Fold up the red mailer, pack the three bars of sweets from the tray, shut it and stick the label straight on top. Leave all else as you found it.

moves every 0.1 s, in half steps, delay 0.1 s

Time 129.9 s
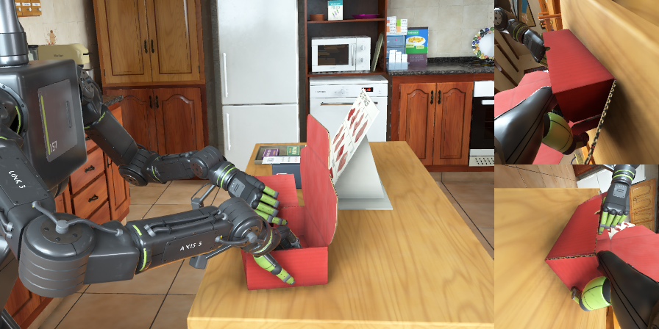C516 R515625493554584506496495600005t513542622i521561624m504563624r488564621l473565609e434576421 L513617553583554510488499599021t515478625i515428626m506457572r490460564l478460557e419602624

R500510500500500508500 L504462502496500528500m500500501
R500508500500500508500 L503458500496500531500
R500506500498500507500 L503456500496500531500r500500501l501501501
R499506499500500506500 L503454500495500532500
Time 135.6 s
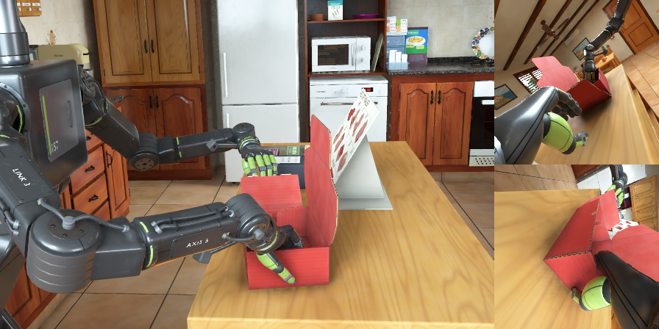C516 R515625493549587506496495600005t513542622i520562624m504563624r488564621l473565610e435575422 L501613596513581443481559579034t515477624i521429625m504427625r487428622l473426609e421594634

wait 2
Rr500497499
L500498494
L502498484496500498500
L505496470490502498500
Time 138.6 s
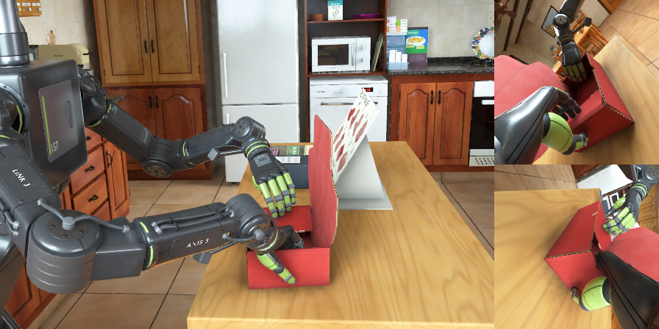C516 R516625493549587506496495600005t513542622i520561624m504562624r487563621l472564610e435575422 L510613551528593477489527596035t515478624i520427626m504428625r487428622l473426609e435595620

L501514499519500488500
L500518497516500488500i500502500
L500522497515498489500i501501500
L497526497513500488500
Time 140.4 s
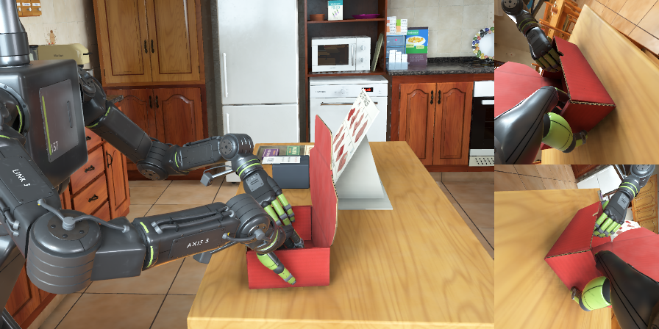C516 R516625493549587506496495600005t513542622i520562624m504562624r487563621l472564610e435575422 L511624551548588501492503600028t515473624i521429626m504431626r487434622l472432609e432597620

Ri500492498l501498499 L505500509500502500500t501489497i500508499m500506499r500503499
L504500507499502499500t502476491i500514496m500509497r500505498
L504500510499502499500t503469486i499518494m500511496r501506498
Ri500492497l501500500 L504500510497502500500t503471487
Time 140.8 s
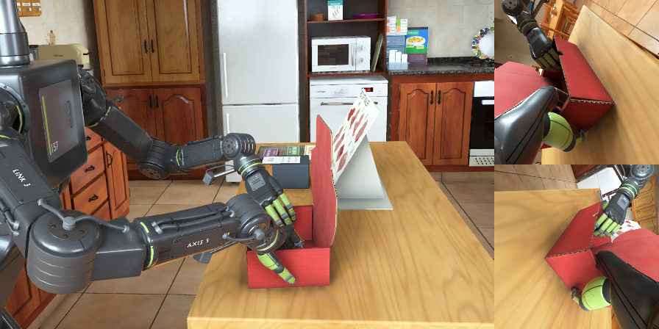C516 R516625493549587506496495600005t513542622i520562624m504562624r487563621l473563609e435575422 L512624552548588500495503600022t516469623i521431625m504432625r487435622l472434609e433597620

L504500510494500500500t503472488i499518494m501511496l500501500
L501498507492498500500t503474489i500517495m501511496r500506498l500502500
L500498506489498500500m500510497
L498496504489500500500t503476489i500513496m500509497r500505498l500502500
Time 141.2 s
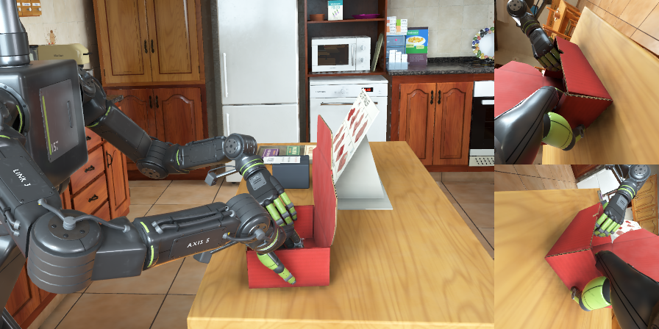C516 R516625493549587506496495600005t513542622i520562624m504562624r487563621l473564609e435575422 L513624553548587496495507600011t516462622i521437624m505437624r488437621l472435609e432597621

L497496500490500498500t502479490m500507498r501506498l500503500
L500496500492498500500t503479491m500508498
Lt503478490l501504499
Lt503477490i499510497m500508497l501505499
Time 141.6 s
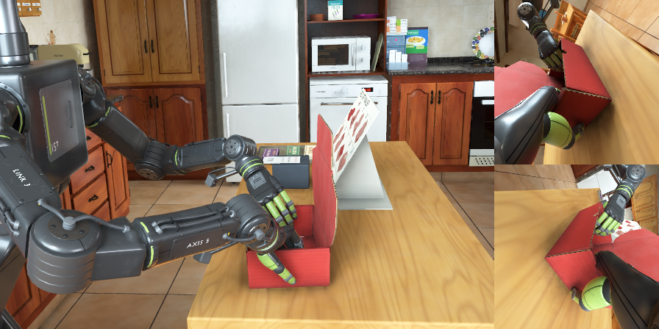C516 R516625493549587506496495600005t513542622i520562624m504562624r487563621l474564609e435575422 L513624554548587490496514599004t515460621i521441623m504440624r488438621l472435610e430597622

Lm501509497l501504499
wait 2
L497500500t502481492i500507498m500507497
L497504500500498494500t502484493i500506498m500506497r500505499l500503499
L499506499502498493500t502486495i500504499m500505498
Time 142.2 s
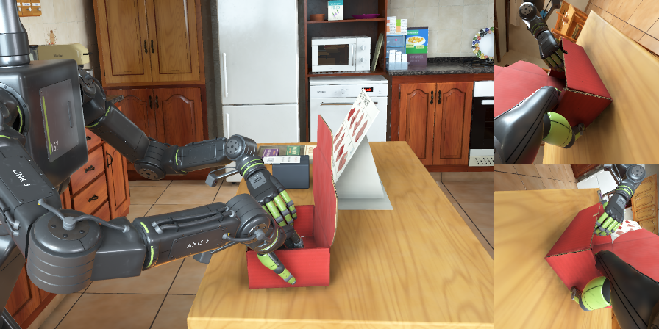C516 R516625493549587506496495600005t513542622i520562624m504562624r487563621l474564609e435575422 L513624554548587490495514599004t515460622i521442624m505440625r488438621l473435609e430597622

L499508499503500494500t502487495
L499512499504500496500t501488496i499503499
L499516499504498496500t501489496m500504498r500505498l501502500
L499520499506498495500t501490497i500502499
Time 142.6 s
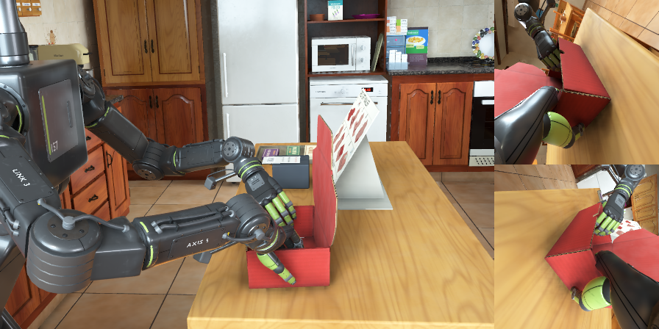C516 R516625493549587506496495600005t513542622i520562624m504562624r487563621l474564609e435575422 L513625554552585492496512599005t515460622i521441624m505440625r488438621l472436609e429598622

L499522499506498495500t502490497m500504499
L497524500504498496500
L497526500504500496500i500501500r501503499l500501500
L497530500507500496500t502488496i499504499m500503499r500501500
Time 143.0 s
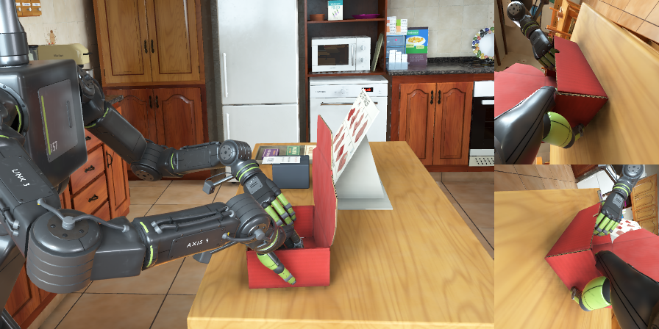C516 R516625493549587506496495600005t513542622i520562624m504562624r487563621l474564609e435575422 L513626554556583495495510599005t515461622i521442624m505441624r487439621l473437609e428599622

L497534500507500496500
L497536500507500496500
L497540500507500493500
L496542501507500493500
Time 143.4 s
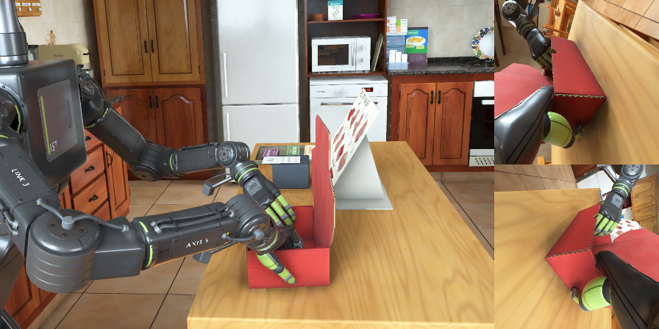C516 R515625493549587506496495600005t513542622i520561624m504562625r487563621l474564609e435575422 L513626553558582497495507600005t514461622i520442624m505441624r487439621l473437609e428599622

L496544501507500493500i500503499
hold
L497544503
hold
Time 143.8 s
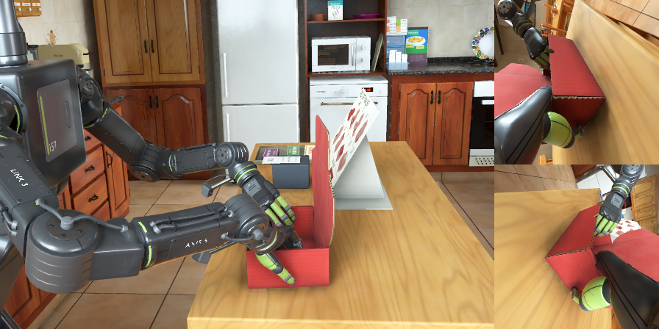C516 R515625493549587506497495600005t513542622i520562624m504562624r487563621l474564609e435576422 L513626553559581499495505600005t514461622i520442624m505441624r487439621l473438609e428599621

hold
R499504501498498504500t501506498i500496499m500498499r500499500 L497538503504500496500t502494498i500502499m500501499
R500500503500498508500t500499500i500499500m500499500r500499500 L499532501503500500500t501500500i500501500m500501500r500501500
R501498501501500510500t500498500i500502500m500502500r500502500l500502500 L499526501501502501500t500502500i500498500m500498500r500498500l500498500
R500494500500500508500t500496500i500504500m500504500r500505500l500505500 L499516501503502503500t500504500i500496500m500496500r500495500l500495500
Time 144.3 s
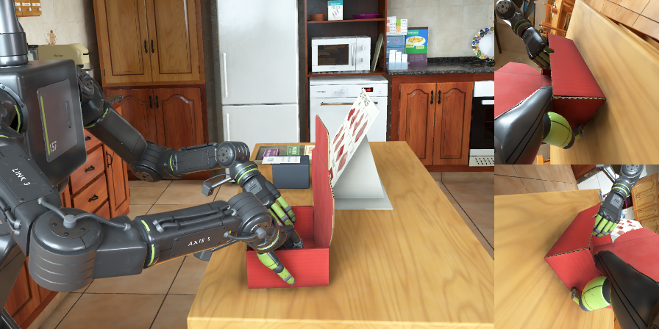C516 R515625493546589506496495600007t513541622i520562625m504563625r487563621l474564609e436575423 L513627553557582499494505600007t513463623i520442624m504440624r487439621l473438609e428599621

R500488500500500508500t500487501i500510500m500510500r500506500l500510500 L499508501501500504500t501512501i500487501m500489501r500490500l500488500
R501480501501500510500t501485502i500511500r500507500l499508500 L499500501501500504500t501527501i500473502m500480501r500481501l498480501
R503458500501500510500t502488502i500506501m500504501 L499492501500500506500t501526501i501468501m500483501r501483501l499479500
R500434500500500508500t502493501i500500501 L497484500500500508500i501468498m500484500r501486500l501486499
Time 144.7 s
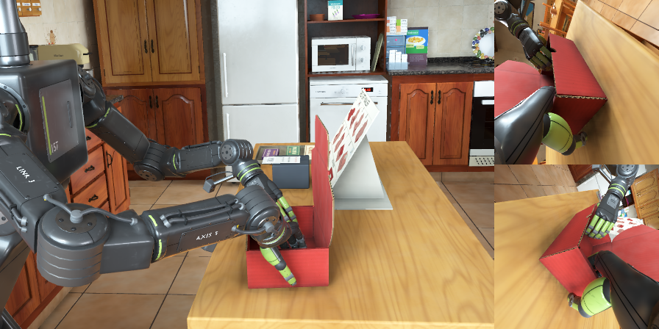C516 R516622493539592507497494600030t514528623i520573625m504572625r487570621l473573609e438574423 L513626553553585500495504600044t514482624i520422625m504424625r487423622l471419610e430598621

R497418500500500508500 L499460499500500508500i501490499r500491500
R496412498500500508500e519456496 L499440499500500508500t501503500i500504501l501498499
R492412486501506510500 L499424501500500508500i500509502
R484418466502512511500 L499414501500500508500i500506501
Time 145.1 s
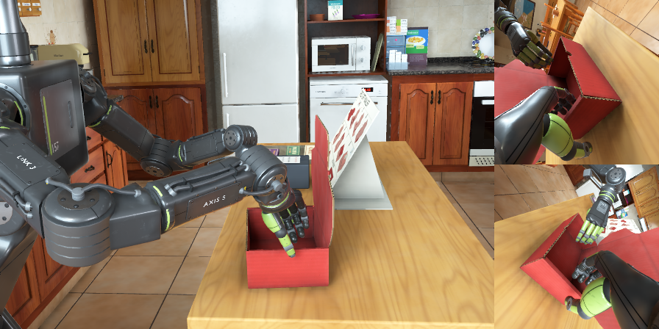C516 R515604492533594506498494600034t515523624i520572626m504572626r487572621l473574609e441566422 L513617553547588500494504600069t515494624i521408625m504413625r487412622l473411609e434595621

R470440432505524511500 L497406506498496510500
R458460405507534510500 L492408515497490511500l499497499
R448474392510538510500 L480430538493480512500
R449474389510538510500e407474433 L470454558488468514500
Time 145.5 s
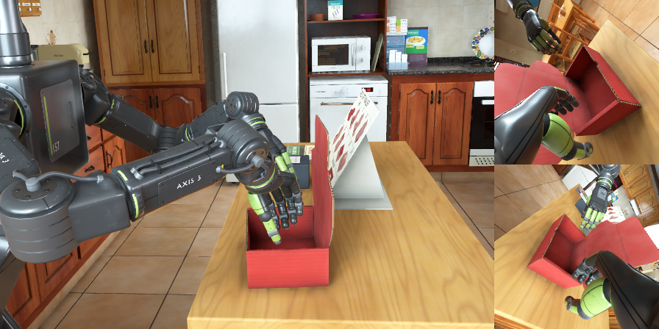C516 R508593476527596504519490598034t515523624i520572626m504572626r487572621l473574609e433560412 L512599556540592500488505599068t515495624i521412625m504412625r487411622l473412610e442588622

R450476391508538509500e407466442 L466470572488462514500e460498543
R453476394508540509500 L466474575487462512500e456500541
R453476394508540509500 L468476574487462512500
R453474391508538509500 L468476574487460512500
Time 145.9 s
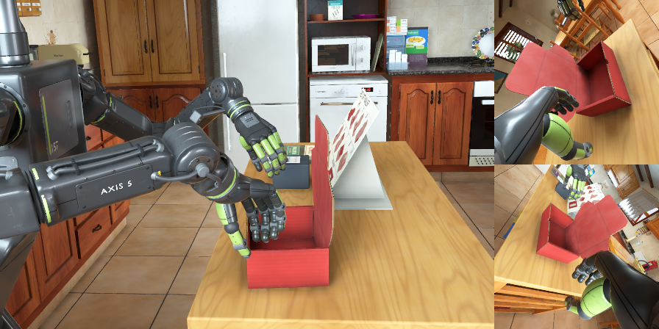C516 R497588452522597504547486587034t515523624i520572626m504572626r487572621l473574609e411553399 L505592571531595501461512591068t515495624i521412625m504412625r487411622l473412610e434586631

R450476391507538510500 L466476572488460514500
R451476392507540510500 L466476572488462514500
R451476392508540509500 L466474575487462512500
R454476392508538509500 L465476577487462512500
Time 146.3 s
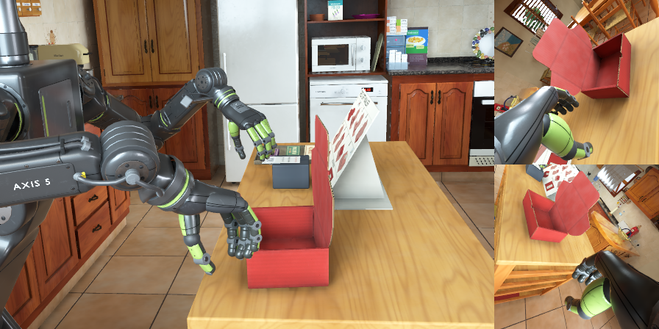C516 R486583428517598505572484568034t515523624i520572626m504572626r487572621l473574609e391544394 L498587587521598499435515574068t515495624i521412625m504412625r487411622l473412610e423583641

R458478402507534507500 L462478585487460512500e439482535
R463482420505528506500 L457482595490460512500e432486530
R474486445503520506500 L451488603491464511500e427496522
R483492467501512504500 L447496610494466511500e429510509
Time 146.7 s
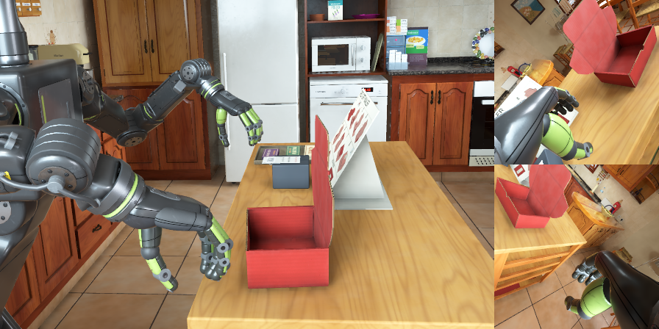C516 R477579408513599507586485548034t515523624i520572626m504572626r487572621l473574609e377535394 L489582606514599496415514550068t515495624i521412625m504412625r487411622l473412610e409580649

R493494484 L444502613497470508500
R497498497500502500500 L445508611500474506500
L445512611503476506500
L444512613503478506500
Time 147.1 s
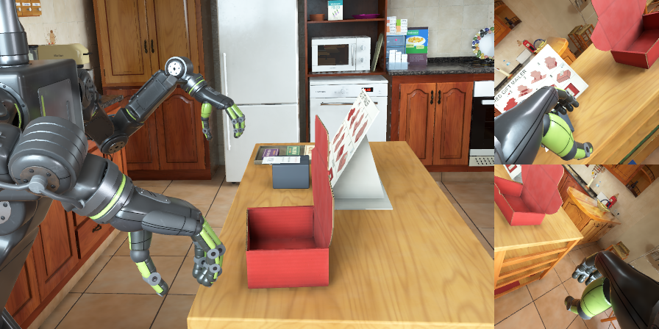C516 R476578405513599507588486544034t515523624i520572626m504572626r487572621l473574609e375534394 L477583630510599495405511530068t515495624i521412625m504412625r487411622l473412610e395584649

R500498500 L444512613501478507500
L445514611501478507500
L445514614503478506500
L445514614501478504500
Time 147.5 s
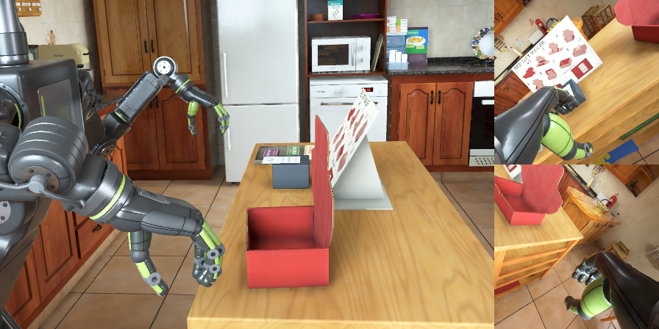C516 R476578405513599507588486544034t515523624i520572626m504572626r487572621l473574609e375534394 L466585654507600497401507513068t515495624i521412625m504412625r487411622l473412610e386588646

L445512611501478504500
L445514611503476506500
L445514611503476506500
L444514613503478506500
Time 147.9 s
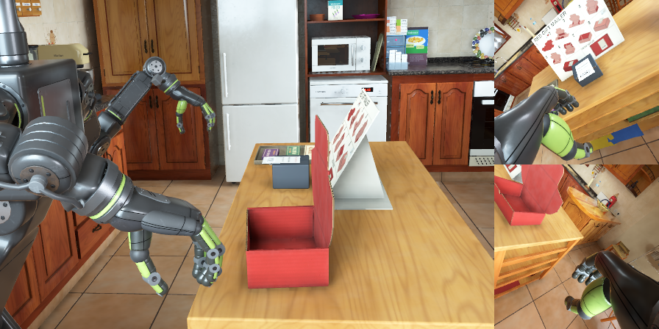C516 R476578405513599507588486545034t515523624i520572626m504572626r487572621l473574609e375534394 L454588678505600499400504495068t515495624i521412625m504412625r487411622l473412610e382587646

L444512613501478504500
L447512610501478504500
L453514599503480506500
L460512584503482506500
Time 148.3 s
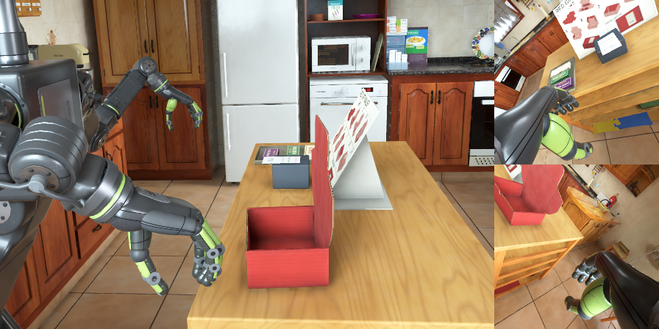C516 R476578405513599507588486545034t515523624i520572626m504572626r487572621l473574609e375534394 L442590702502600499402502479068t515495624i521412625m504412625r487411622l473412610e381582649

L471508560501488504500
L482506536501492501500
L492504515501496501500
hold
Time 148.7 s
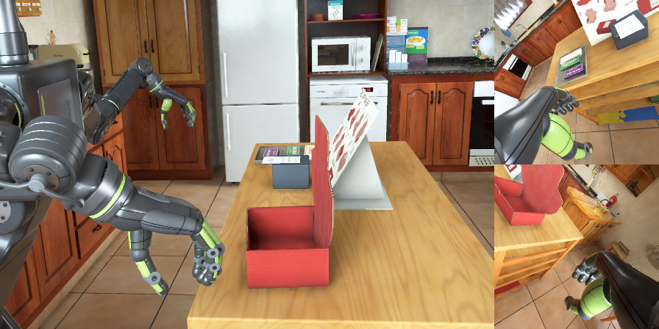C516 R476578405513599507588486545034t515523624i520572626m504572626r487572621l473574609e375534394 L437591714500600499405500470068t515495624i521412625m504412625r487411622l473412610e381577652

hold
hold
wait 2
R497498497
hold
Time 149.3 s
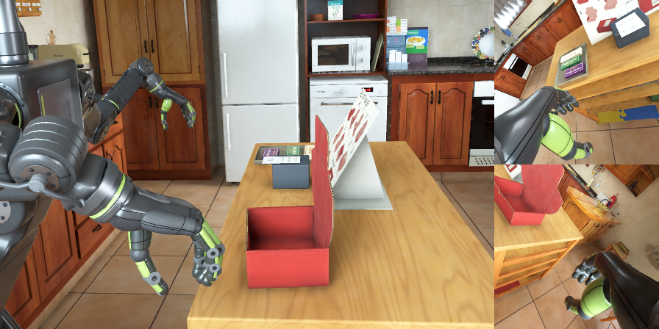C516 R476578405513599507588486545034t515523624i520572626m504572626r487572621l473574609e375534394 L437591714500600500404500470068t515495624i521412625m504412625r487411622l473412610e381577652

hold
hold
L501500501 B500502498
B500509493
L501498501 B499519485
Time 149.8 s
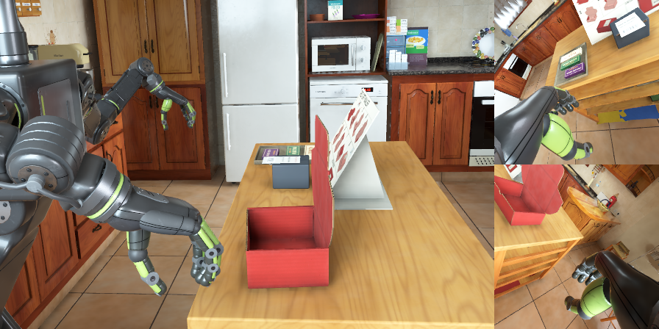C516 R475578405513599507588486544034t515523624i520572626m504572626r487572621l473574609e375534395 L437591714500600500404500471068t515495624i521412625m504412625r487411622l473412610e382577652

B499529476
B500538469
B500546462
B500552457
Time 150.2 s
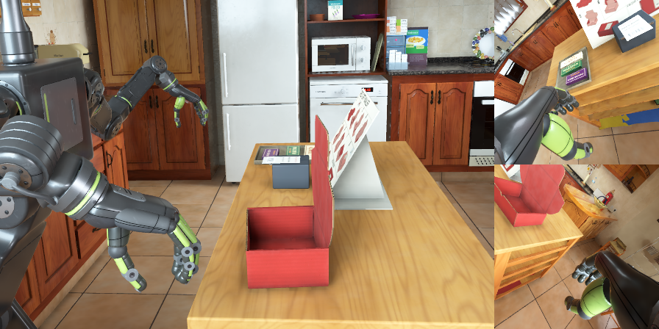C516 R467578410513599506591486538034t515523624i520572626m504572626r487572621l473574609e366534407 L450591721500600500403500477068t515495624i521412625m504412625r487411622l473412610e391577664

B500557453
B500559452
B500559452
L501500499 B500558453
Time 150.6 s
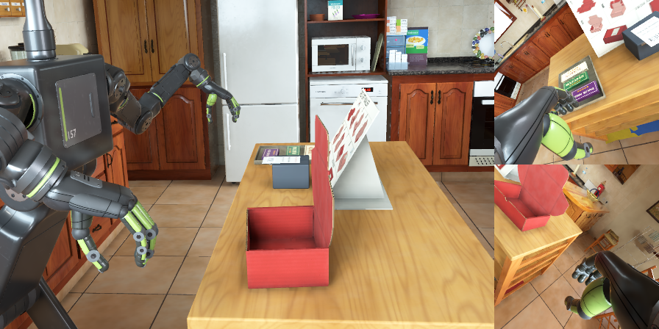C516 R452578423514599504596486526034t515523624i520572626m504572626r487572621l473574609e352534433 L478591734500600500400500491068t515495624i521412625m504412625r487411622l473412610e411577685

R501500499 B500555455
B500550459
B500543464
B500535471
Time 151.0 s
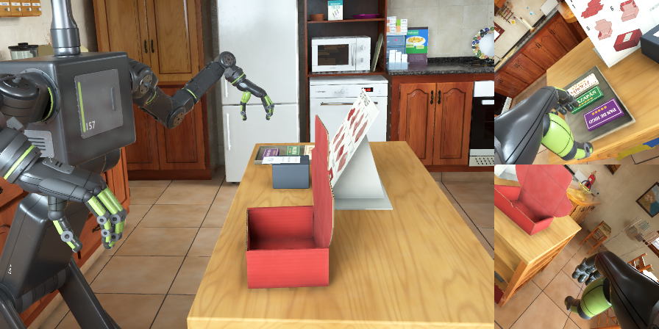C516 R439578439514599502598486512034t515523624i520572626m504572626r487572621l473574609e341534462 L507592743499600500400499504068t515495624i521412625m504412625r487411622l473412610e434577703

B499525479
B499515488
hold
hold
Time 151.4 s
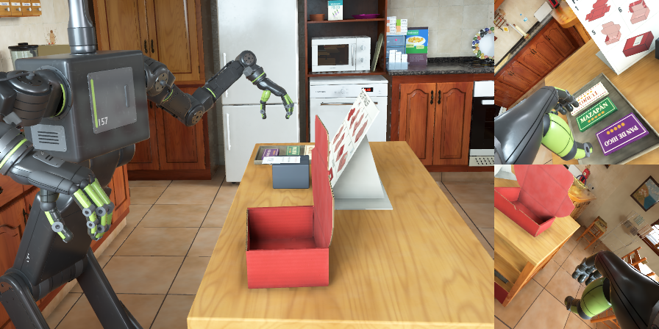C516 R434578446514599501599486506034t515523624i520572626m504572626r487572621l473574609e337534476 L522592745499600500401499511068t515495624i521412625m504412625r487411622l473412610e446577710

hold
hold
hold
hold
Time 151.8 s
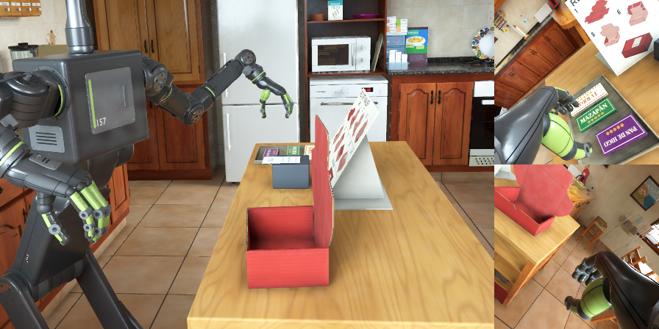C516 R433578445514599501599486506034t515523624i520572626m504572626r487572621l473574609e337534476 L521591744500600500401500511068t515495624i521412625m504412625r487411622l473412610e446577710

hold
hold
hold
L506504497t500494500i500505500m500505500r500504500l500502500
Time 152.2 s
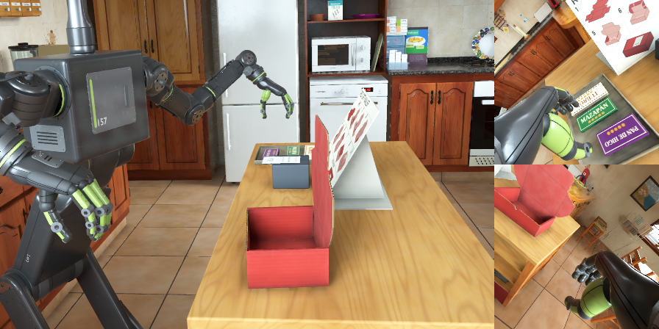C516 R434578446514599501599486506034t515523624i520572626m504572626r487572621l473574609e337534476 L521592745500600500401500511068t515495624i521412625m504412625r487411622l473412610e446577710

L516512496l500502500
L531526495i500505500m500505500r500504500l499501499
L543536493t500495500i500502500m500501500r500503500l499499499
L547542492500498500500t500489500i500505500m500502500l499498498
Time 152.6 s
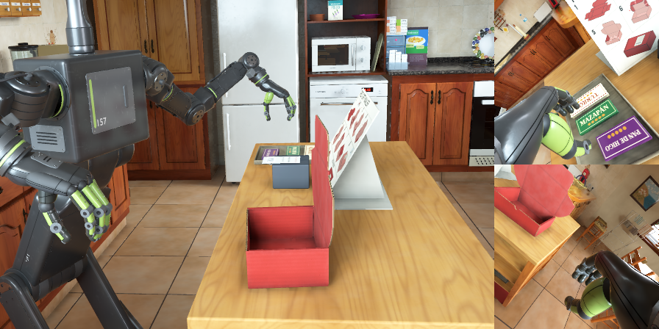C516 R433578446514599501599486506034t515523624i520572626m504572626r487572621l473574609e337534476 L525595744499600500401499511058t515489624i521417625m504417625r487415622l474417611e448577710

L547540492t499500500i500501500m499500500l499498499
L536528494t500503500l499497499
L521516496l500499499
Ll500500499
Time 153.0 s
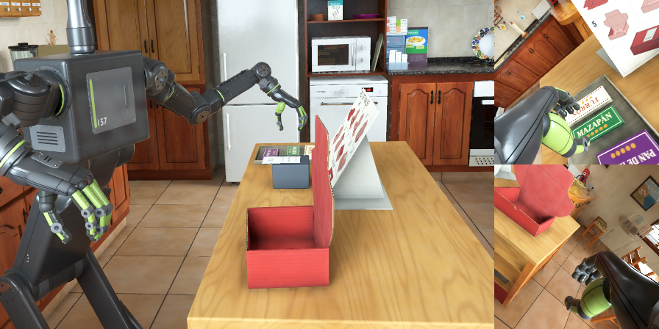C516 R434578446514599501599486506034t515523624i520572626m504572626r487572621l473574609e337534476 L534603743499600500401499510053t515486624i521419625m504418625r487417622l472415610e452576708

L501500499
hold
hold
L499508499t500502500i500499500r500499500l500499500
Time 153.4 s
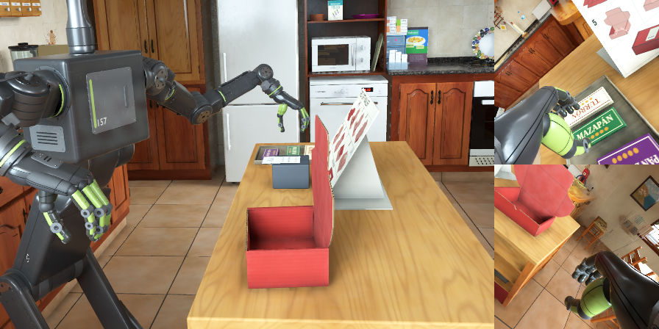C516 R434578446514599501599486506034t515523624i520572626m504572626r487572621l473574609e337534476 L536604742499600500401499510055t515488624i521419625m503418625r487417622l472416609e453576708

L499522499
L499542499i500499500
L499558499
L497564500
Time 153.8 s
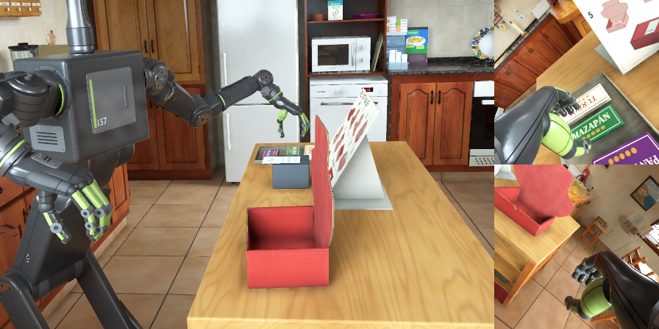C516 R434578446514599501599486506034t515523624i520572626m504572626r487572621l473574609e337534476 L535611742499600500401499510057t515489624i521418625m503418625r487416622l472415609e452578707

L499558499
L499542499
L500526500
L500510500
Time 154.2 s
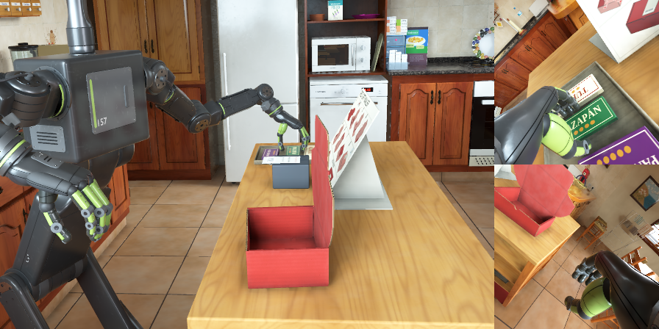C516 R434578446514599501599486506034t515523624i520572626m504572626r487572621l473574609e337534476 L535622742499600500401499510057t515489624i521418625m503418625r487416622l472415609e452583705

L499502499
L497500500m501499500
L496498501
L494498500m501499500
